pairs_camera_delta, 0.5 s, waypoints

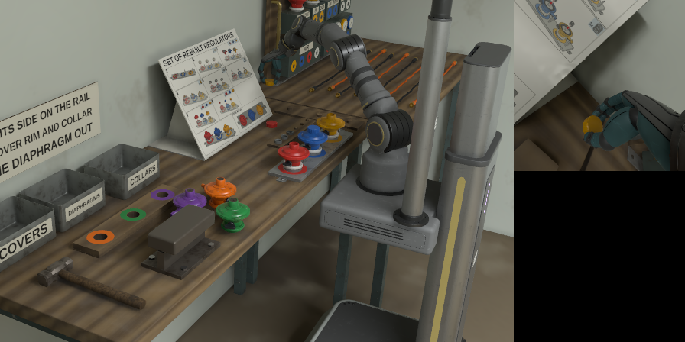R 43 -302 2441, -3 90 43, -89 -22 40, 26, tips 13 20 104, 20 58 105, 5 59 105. Base. Camera 850, 4 -90 -42

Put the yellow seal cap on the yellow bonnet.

position x=+19 y=-10 z=-81 rotation rx=+0.6 ry=-21.8 rz=-10.2 grip=-15 thumb thumb_x=+2 thumb_y=+20 thumb_z=-6 index index_x=-1 index_y=-10 index_z=-3 middle middle_x=+0 middle_y=-11 middle_z=-3
